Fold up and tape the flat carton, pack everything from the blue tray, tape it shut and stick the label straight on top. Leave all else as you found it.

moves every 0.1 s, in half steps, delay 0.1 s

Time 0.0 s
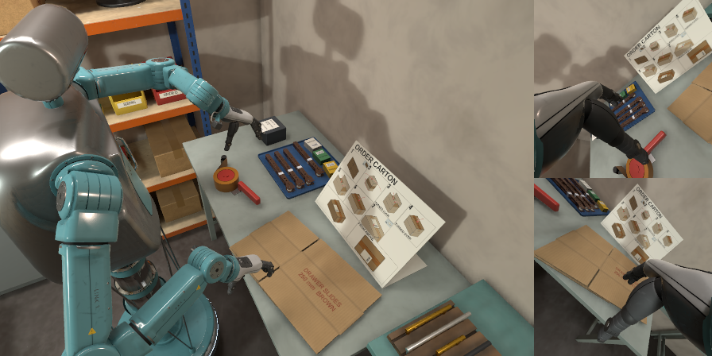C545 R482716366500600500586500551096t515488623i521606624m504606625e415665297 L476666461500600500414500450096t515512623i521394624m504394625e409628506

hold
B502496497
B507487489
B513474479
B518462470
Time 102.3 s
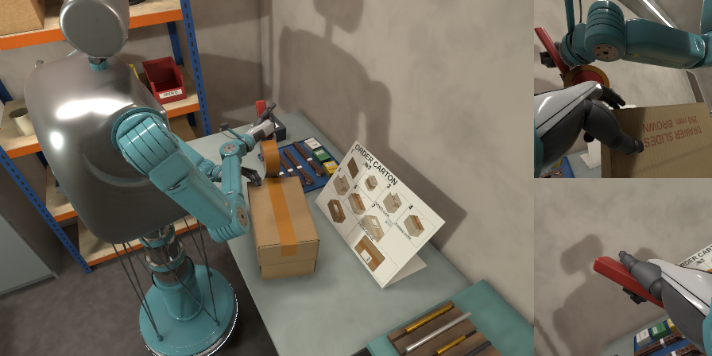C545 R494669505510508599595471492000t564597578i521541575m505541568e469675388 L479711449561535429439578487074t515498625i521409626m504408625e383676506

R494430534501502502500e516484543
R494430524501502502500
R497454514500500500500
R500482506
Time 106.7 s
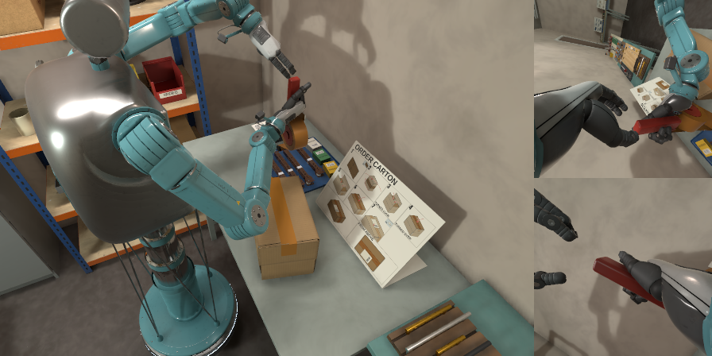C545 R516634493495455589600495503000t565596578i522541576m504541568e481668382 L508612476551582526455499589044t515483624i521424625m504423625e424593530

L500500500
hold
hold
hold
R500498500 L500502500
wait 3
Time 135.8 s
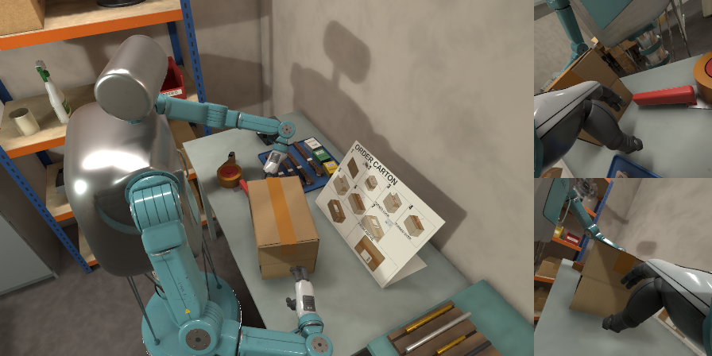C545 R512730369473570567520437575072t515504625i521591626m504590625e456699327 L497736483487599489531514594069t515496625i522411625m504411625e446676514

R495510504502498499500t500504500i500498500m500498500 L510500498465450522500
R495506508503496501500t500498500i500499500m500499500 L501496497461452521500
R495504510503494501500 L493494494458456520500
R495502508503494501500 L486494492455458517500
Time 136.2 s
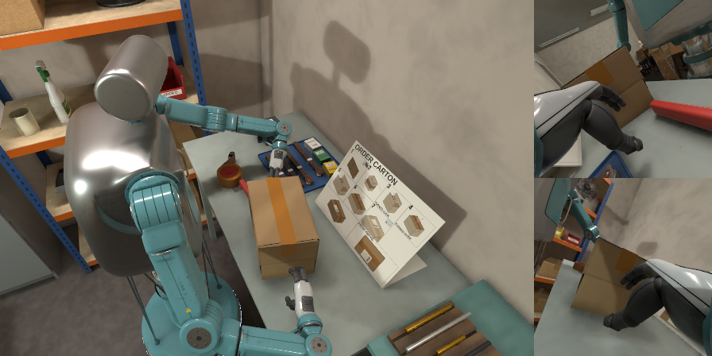C545 R511732370472569567520436574068t515506625i521589626m504589625e456700328 L498735481481589458492541591070t515496624i522411625m504411625e445678512

R497502508503494501500 L481492488452458514500e436548522
R498500507502494499500 L476492488453460511500e427550521
R498500505502496499500 L483494494470476505500e449534513
L493498498487492501500
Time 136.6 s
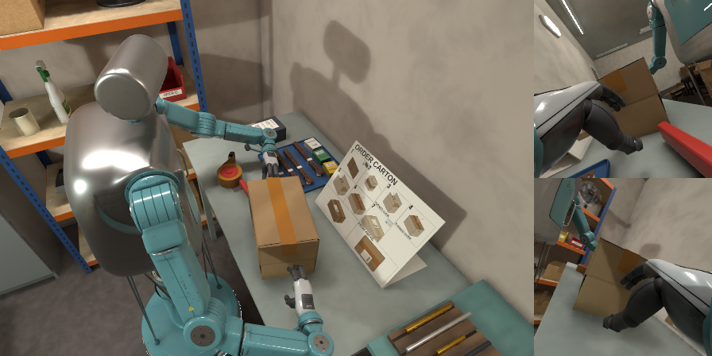C545 R511732372469568567516434574070t515505625i521589626m504589625e458700330 L494733478489569428464565567070t515496624i522411625m504411625e433688516

hold
R502500499 L501500497500500500500
hold
hold
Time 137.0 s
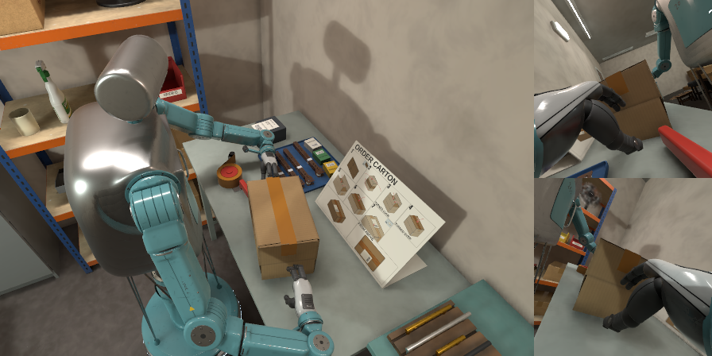C545 R511732372469567567516434573070t515504625i521589626m504589625e458700330 L494732478491567426463566565070t515496624i522411625m504411625e430690516

R498500511 L500500489
R498500524 L502500478501500502500
R496500529 L503500473
R498498529 L505500474500498500500
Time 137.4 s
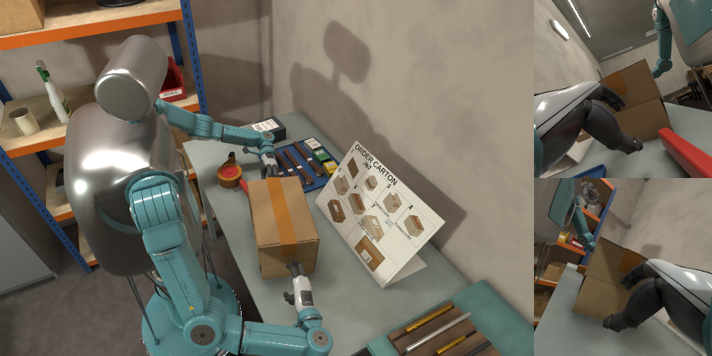C545 R510732375469567567516434573070t515504625i521589626m504589625e458701331 L494732475490567426462566565070t515496624i522411625m504411625e430690516

R495500527 L505500474
R497496525 L503496475
R497484516 L501484485
R499472509501500502500m500501500 L501472491501500502500
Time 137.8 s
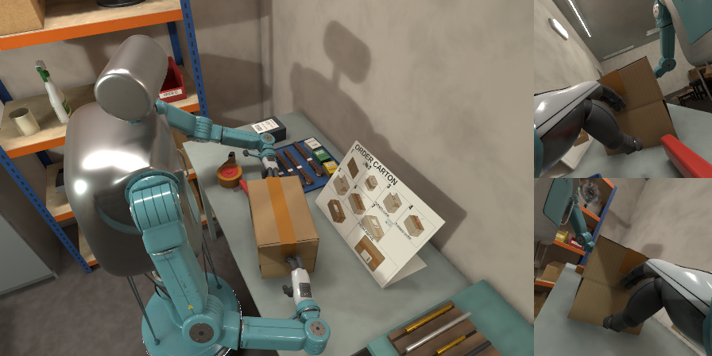C545 R510732380469567567516434574067t515504625i521586626m504587625e456702333 L495732470491567426462566565067t515496624i521414625m504413625e429692515

R500470504499500513500i501505500m500503500 L500468494499498513500i500495500m500497500
R500474504497502527500i501506500 L497474493495496526500i500493500m500496500
R500474504494504541500i501507500m500505501 L497474493493494539500i500492500m500495500
R500470504491504550500i501508500 L495470493491492550500i500491500m500495500
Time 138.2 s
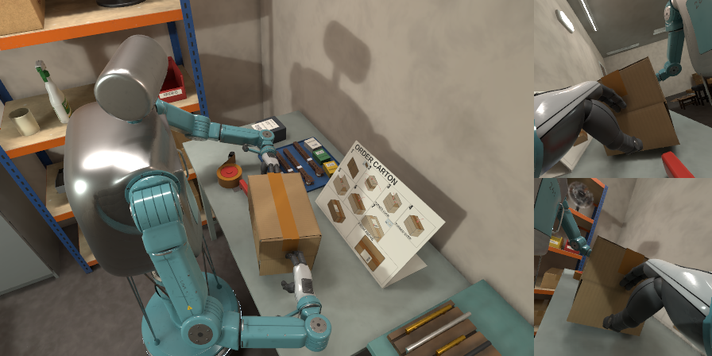C545 R509726380461563567526438574066t515504625i521585626m504587625e456702332 L495726470485564425452562562066t515496624i521416625m504414625e427692517

R500468506491504555500i501509499m500505500 L495468493491490555500i500490500m500494500e494490517
R501470508489504556500i501509499m500505500 L496470491492490557500i500489500e494490517
R503476507489506556500i501510499 L496472491490492557500i500488500e495492515
R503482507489506556500i501511499 L498480488489492556500i500487500
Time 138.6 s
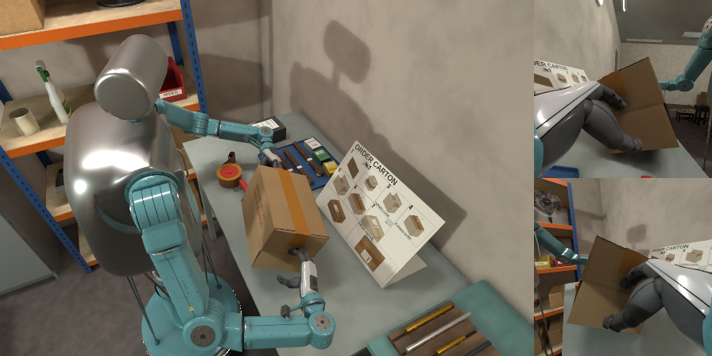C545 R509719380442549565549458576067t515504625i521585625m504588625e458700329 L493719470468549419427541554068t515496624i520415626m504410625e425690521

R503490507490504557500m499505500 L498488488489492556500i501486499m500497501
R504496509490504557500i501512499 L500494489490490557500i501485498m500498501
R504500511489504556500i501513499 L499500487490492557500i502484498m500500501
R504500511489504556500i501513499 L499502487489492556500
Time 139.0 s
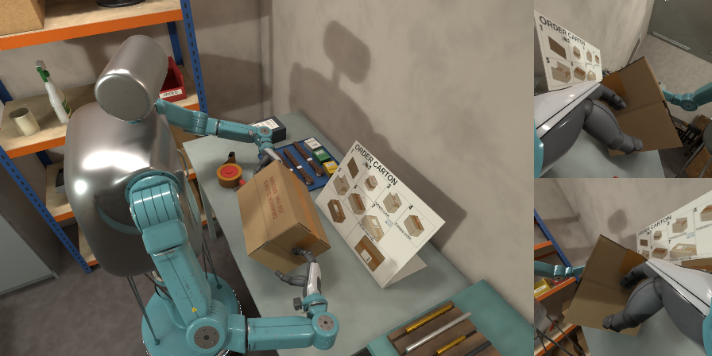C545 R510716380429527565564487575069t515504625i521586625m504590625e460698328 L493716469459527413412512546070t515496624i520414626m504408626e424689522

R504498511489504556500i501514499 L501498487489492556500i503484498m500501500
R504494511489504556500i501514498m501502500 L501492487489492556500i503484497m500502499
R507492512489504556500i502515498 L503490486487494556500i503483497e500492506
R507492512489502556500 L503492486487494556500e503492507
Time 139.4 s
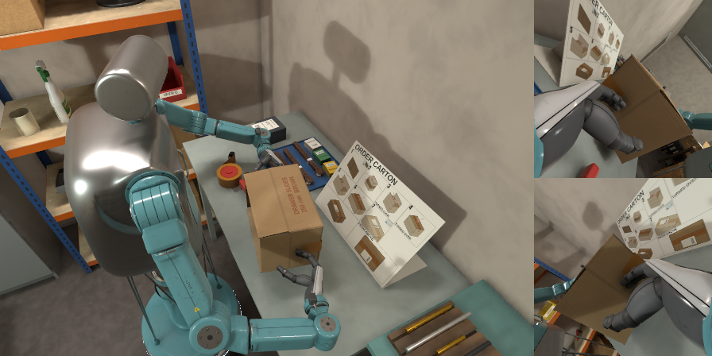C545 R512714381426503568567520572070t515504625i520587625m504591625e461697327 L493715469460503408410480539070t515496624i521412625m504410625e423689523

R508494514489502556500m500501501 L505494485486494554500e502494506
R508496514489502556500i502514499m500500501 L505494485486494554500e501496504
R509496514489502556500 L507494485486494554500
R510498515489502556500m500499500 L509494484486494554500
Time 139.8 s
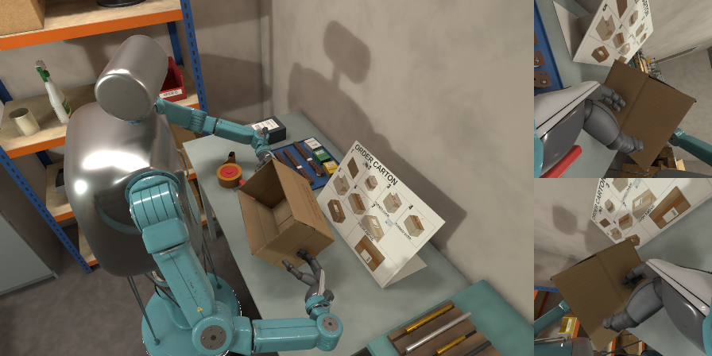C545 R515713381433480572556551566072t515504625i521590625m504592626e463695326 L495713469471480406422449535071t515496624i521409625m504410625e422688526

R510500515490502557500i502511498m500498499 L509498484485494555500
R511502517490502557500 L510498486483494556500i502489499
R513502517489502556500 L510498486483496556500
R513502517489502556500i502509499 L510498486482496554500i502492499
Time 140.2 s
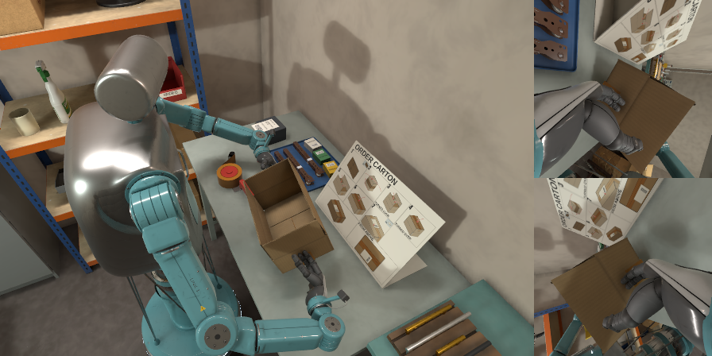C545 R519712382448463577533575558072t515504625i522592625m504590625e465694325 L498713470490463408444425536072t515496624i522406625m504410625e421687527

R512506515490502557500 L511502485482494554500i501494500e503506490
R513508517492502557500i501508499 L511506485482494554500i501495500
R513514517491502555500i500507499 L511512485482494554500i500496500e504512483
R513518517489502556500i500506500 L511516485479494553500i500497500e504514483
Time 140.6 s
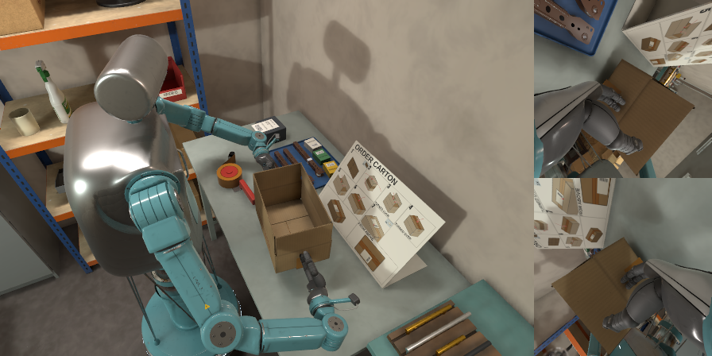C545 R524714383469454583503587549072t515504625i522593625m504590625e468692325 L501715470513455412474413541073t515496624i523406625m504410625e420687527

R515518516490504557500i500505500 L510516486479494553500i499497499e506514483
R515520516491504555500i500505500 L510516488481494552500i499497499e506514481
R512522515492504546500 L510520488483494545500i499497499
R509526514495502536500i500504499 L508524488485496534500
